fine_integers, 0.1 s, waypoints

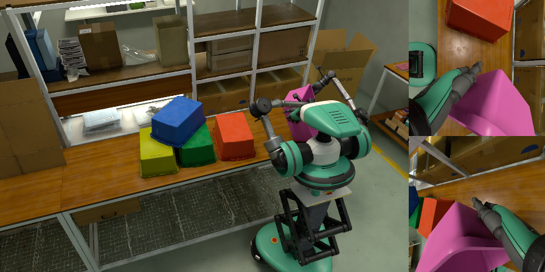R 566 -215 251, -43 83 -36, 73 9 -68, 0, tips 64 96 80, 23 81 105, 6 84 111, -13 77 106, -32 69 91. L 451 -82 248, 78 -47 -40, 1 -64 77, 0, tips 64 -95 80, 23 -80 105, 5 -82 110, -13 -78 107, -32 -69 91. Base. Camera -891 902 1401, 73 -21 -65, -29 -96 -3
56564,-21524,25119,-15803,-11223,-1854,0,6416,9583,8002,2339,8097,10526,559,8430,11134,-1329,7679,10650,-3152,6884,9133,45069,-8245,24769,20825,4792,10035,0,6445,-9546,7965,2283,-8034,10493,541,-8176,11034,-1310,-7774,10698,-3198,-6858,9096,0,0,0

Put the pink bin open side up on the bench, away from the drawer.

61201,-15294,21981,-15574,-11225,-2373,0,6333,9576,8006,2341,8139,10539,498,8096,11362,-1337,7484,10736,-3138,6818,9055,50680,-3637,21983,20639,4479,10580,0,6304,-9641,7974,2282,-8105,10484,516,-7988,11300,-1316,-7564,10777,-3146,-6772,9053,-8,11,0
